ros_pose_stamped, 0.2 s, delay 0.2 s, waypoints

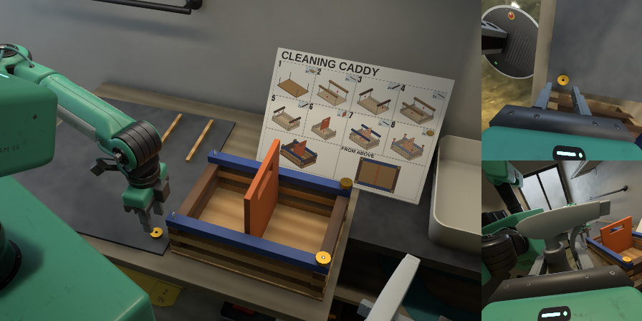R 310 -321 313, -12 99 -1, 98 12 -17, 51. L 381 179 74, 0 0 -100, 92 39 0, 41. Base. Camera 26 -390 818, 56 49 -67, 65 -76 -2
right_pose: {position: {x: 0.3101, y: -0.3208, z: 0.3128}, orientation: {x: -0.514, y: -0.489, z: -0.422, w: 0.564}}
right_gripper: {position: 0.0509}
left_pose: {position: {x: 0.3812, y: 0.1792, z: 0.0737}, orientation: {x: -0.551, y: -0.834, z: 0.002, w: 0.001}}
left_gripper: {position: 0.0408}
base: {forward: 0.0000, left: 0.0000, turn_left: 0.000}

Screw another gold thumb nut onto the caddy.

right_pose: {position: {x: 0.3105, y: -0.3207, z: 0.3128}, orientation: {x: -0.514, y: -0.489, z: -0.422, w: 0.564}}
right_gripper: {position: 0.0461}
left_pose: {position: {x: 0.3839, y: 0.1806, z: 0.0292}, orientation: {x: -0.554, y: -0.832, z: 0.004, w: -0.001}}
left_gripper: {position: 0.0391}
